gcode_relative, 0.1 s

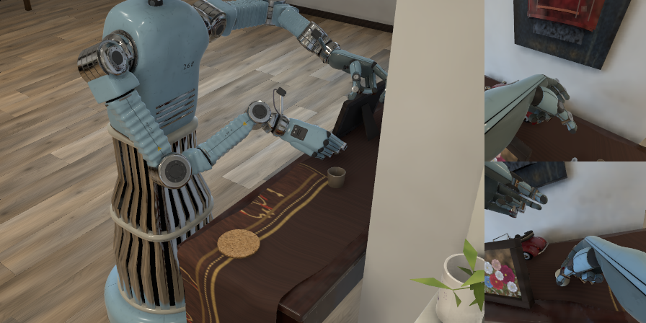R 461 277 44, 3 79 -61, 100 -5 0, 4, tips 17 67 127, 17 107 127, 7 68 80, -9 62 68, -20 61 59. L 528 314 202, 40 -68 -62, -86 -51 0, 66, tips 16 -48 128, 26 -130 127, 7 -130 127, -9 -63 72, -21 -60 63. Camera 1172 -971 875, -55 65 -53, 77 64 -2

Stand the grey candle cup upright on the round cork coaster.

T1 G91 G1 X0.0 Y-12.8 Z10.8 A0.0 B0.0 C0.0 S0.1
T1 M100 (ring) 0.5 -0.1 -1.0
T1 M100 (little) 0.1 0.1 -1.7
T2 G91 G1 X-0.7 Y-11.4 Z-5.4 A0.2 B0.1 C0.9 S65.6
